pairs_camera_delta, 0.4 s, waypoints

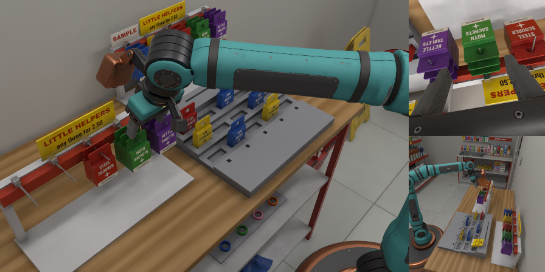R -128 -25 893, -32 48 82, -69 48 -55, 69. Camera 854, 2 -74 -68

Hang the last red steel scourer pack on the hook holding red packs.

position x=+103 y=-62 z=+107 rotation rx=+0.8 ry=+0.3 rz=+0.2
